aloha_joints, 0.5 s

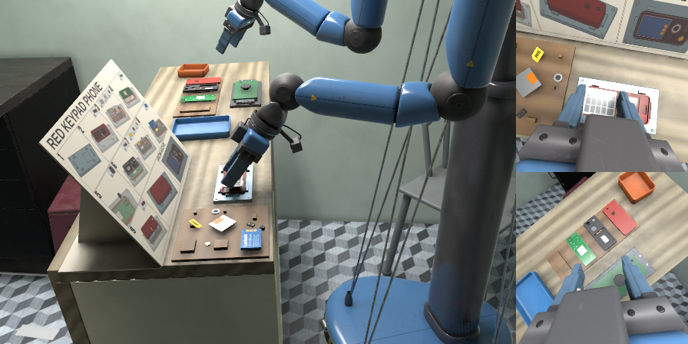R joints 42 0 118 0 -83 0, 424 -525 170, 43 -38 -82, -67 -74 -1, 62. L joints -29 -2 96 -15 -61 19, 515 33 45, 59 -7 -80, -21 -98 -6, 52. Torso joints 835. Base. Camera 608 967 592, -14 -85 -50, -98 20 -6
[-0.502, -0.031, 1.683, -0.255, -1.061, 0.327, 0.55, 0.735, 0.001, 2.062, 0.004, -1.455, 0.002, 0.66, 0.835, 0.000, 0.000, 0.000]

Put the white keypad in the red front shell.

[-0.513, -0.029, 1.667, -0.267, -1.053, 0.340, 0.53, 0.735, 0.001, 2.062, 0.004, -1.454, 0.002, 0.66, 0.835, 0.000, 0.000, 0.000]
